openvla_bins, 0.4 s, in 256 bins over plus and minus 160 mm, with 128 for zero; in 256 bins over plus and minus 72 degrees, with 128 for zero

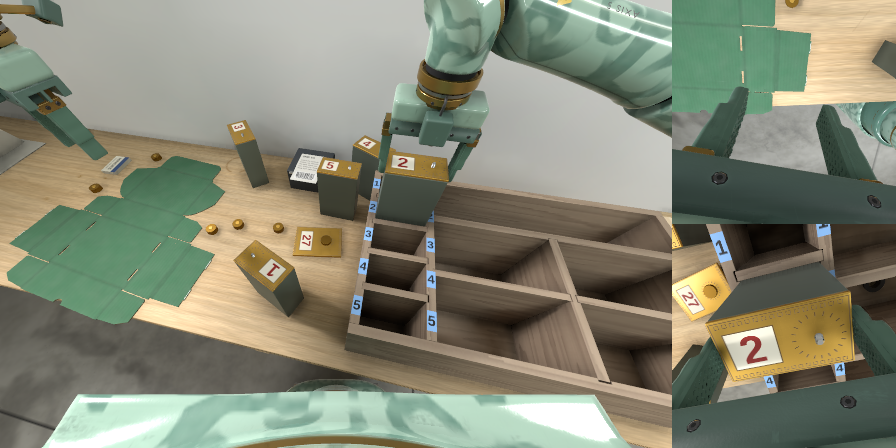R 132 -92 397, 1 56 83, 98 17 -13, 98. L -377 -120 354, 1 58 82, 88 38 -28, 58. Base. Head 0 54. Camera 547, 0 -58 -81

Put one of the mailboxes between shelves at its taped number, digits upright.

129 156 168 128 128 128 202 128 128 128 128 128 128 134 128 128 128 128 128
